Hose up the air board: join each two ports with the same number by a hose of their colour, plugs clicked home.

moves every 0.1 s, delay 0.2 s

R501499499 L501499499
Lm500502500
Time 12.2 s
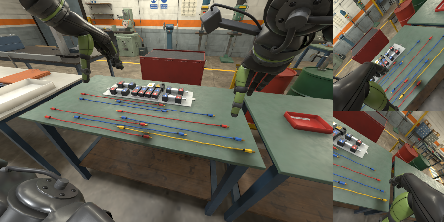C538 R547543319500600500548500588096t515488623i521606624m504606625r487607622l472604602e597511253 L457532338501600499452500413096t515512623i521394624m504394625r487393622l472396602e389520281 E529537

Li498500500m500519499r500511501l500502501
Li496500500m500544485r500542494l502524507
Li495500500m502554462r502563467l506554496
Lm502539457r503549448l507560468
Li498500500m502516470r502521458l505536455
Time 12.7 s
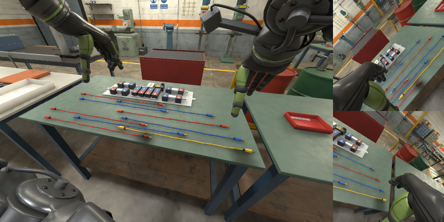C538 R547543319500600500548500588096t515488623i521606624m504606625r487607622l472604602e597511253 L457532338501600499451500413075t515512623i517395624m505448598r489451601l476440605e389520281 E529537

Ll501510466
Lm500501494
Lm500500496r500500498l500498495
Rm500498500 Lr500500498l500499497
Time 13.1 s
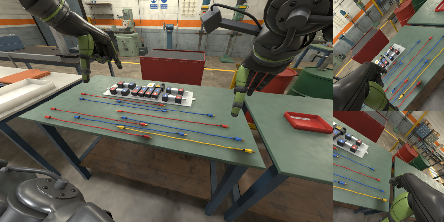C538 R547543319500600500548500588096t515488623i521606624m504606625r487607622l472604602e597511253 L457532338501600499451500413072t515512623i515395624m506456577r490461570l478462563e389520281 E529537

Ri498500500m500481499r500489501l500498501 Lr500500498l501500498
Ri496500500m500456485r500458494l502476507 Lr500500498
Ri495500500m502446462r502437467l506446496
Rm502461457r503451448l507440468
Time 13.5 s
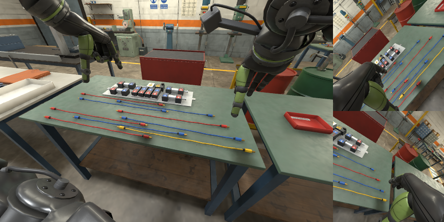C538 R547543319500600500548500588085t515488623i518605624m504570616r487575619l473587608e597511253 L457532338501600499451500413072t515512623i515394624m506456575r490461568l479461560e389520281 E529537

Ri498500500m502484470r502479458l505464455 Lr500499499
Rl501490466
Rm500499494
Rm500500496r500500498l500502495
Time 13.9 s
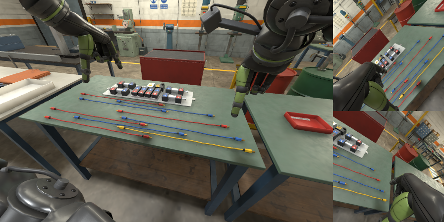C538 R547543319500600500548500588072t515488623i515605624m506544578r490539571l479538566e597511253 L457532338501600499451500413072t515512623i515394624m506456575r490460567l479461560e389520281 E529537

R501497499r500500498l500501497 L501496499
R501490499r500500498l501500498e499491500 L501490499e500492500
R500482499r500500498e499483500 L501482499e500484500
R500475499e498478500 L501475499e501478499
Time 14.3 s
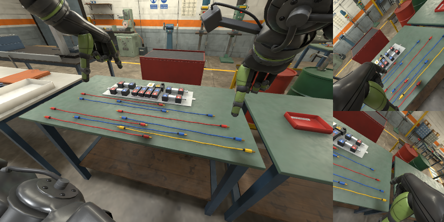C538 R547542319500600500548500588072t515488623i515606624m506544575r490539568l478539560e597511253 L457531338501600499451500413072t515512623i515394624m506456575r490460567l479461560e389519281 E529537

R501477499e499480500 L501476499e501479500
R501479499r500501499e500480501 L500478499e500481500
R501480499e500480501 L500479499e499481500
R501480499e500480501 L501480499e499481501
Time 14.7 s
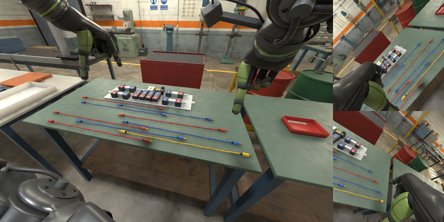C538 R547541319500600500548500588072t515488623i515606624m506544575r490540567l479539560e597511253 L457530338501600499451500413072t515512623i515394624m506456575r490460567l479461560e389519280 E529537

R501483499e501481501 L501483499e498483502
R500489498e501485501 L501489498e497489502
hold
hold
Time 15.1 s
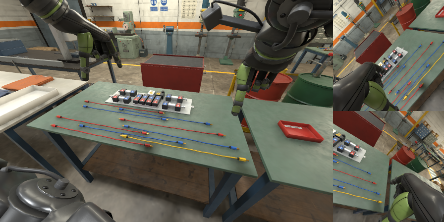C538 R547544318500600500548500588072t515488623i515606624m506544575r490540567l479539560e597511253 L457532338501600499451500413072t515512623i515394624m506456575r490460567l479461560e389520281 E529537

R501499499
hold
hold
E491503
E468513
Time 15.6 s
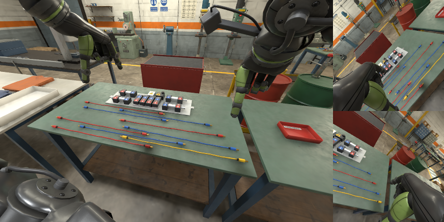C538 R547543319500600500548500588072t515488623i515606624m506544575r490540567l479539560e597511253 L457532338501600499451500413072t515512623i515394624m506456575r490460567l479461560e389520281 E529537

E437525
E412535
E404537
E418532
